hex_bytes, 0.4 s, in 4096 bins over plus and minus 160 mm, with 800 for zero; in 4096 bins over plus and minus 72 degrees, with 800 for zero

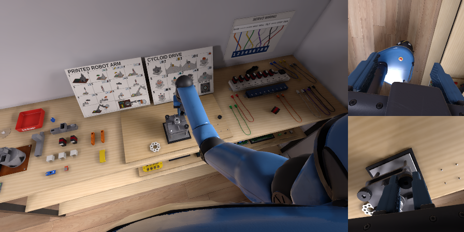R 45 769 525, 0 100 0, 100 0 4, 24. L -548 746 -140, -1 100 0, -18 0 98, 94. Base. Head -15 57. Camera 1758, 0 84 55, 100 0 0

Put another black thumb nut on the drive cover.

7FC7FC823800800800FF3800800800800800800000800800800800800
